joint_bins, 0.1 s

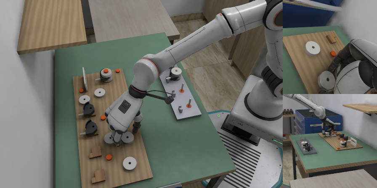R joints 49 22 101 32 38 -78, 544 -410 31, 0 0 -100, 98 -20 0, 35, tips 21 28 176, 21 105 178, 9 62 105, -14 57 94, -30 56 85. Torso joints 384. Base. Camera 889 -112 827, -53 -36 -77, -55 84 -1

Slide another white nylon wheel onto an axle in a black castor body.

128 128 128 128 128 128 53 128 130 128 128 126 128 128 128 128 128 128 128 128 128 128 128 128 128 128
